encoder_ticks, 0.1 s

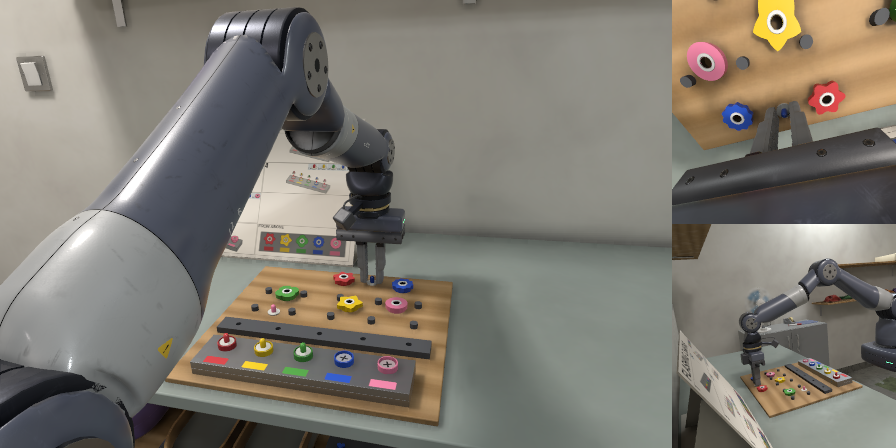R joints 6 68 43 0 69 -5, 691 -62 26, 1 0 -100, 0 100 0, 17. Torso joints 498. Base. Camera -50 -216 417, 90 26 -36, 26 -96 -5
2112,2822,2534,2049,2828,1986,17,498,0,0,2048

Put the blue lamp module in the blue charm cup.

2112,2822,2532,2049,2830,1983,17,498,0,0,2048
